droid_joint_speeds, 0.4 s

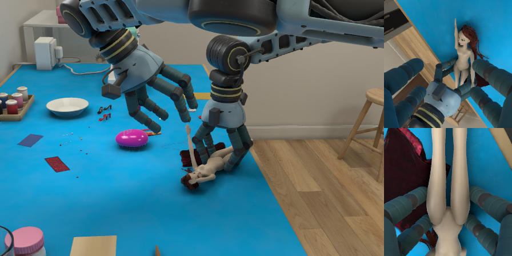R joints 79 -16 -100 48 -93 78 58, 473 124 16, 0 0 -100, -99 -12 0, 40, tips 19 -27 131, 19 28 131, -19 26 131, -19 -25 130. L joints 101 43 -117 61 -41 97 25, 492 262 149, -42 -43 -80, 86 10 -51, 52, tips 19 34 131, 19 -34 131, -19 -34 131, -19 35 131. Torso joints 618. Camera 48 790 417, 56 -73 -39, -79 -62 4

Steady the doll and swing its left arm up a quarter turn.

[-0.01, -0.04, -0.01, -0.03, 0.00, 0.01, 0.01, 0.78, 0.000, 0.000, 0.000, 0.000, 0.000, 0.000, 0.000, 0.000, 0.000, 0.000, 0.000, 0.000, 0.00, 0.00, 0.00, 0.00, 0.00, 0.00, 0.00, 0.53, 0.000, 0.000, 0.000, 0.000, 0.000, 0.000, 0.000, 0.000, 0.000, 0.000, 0.000, 0.000, 0.000]
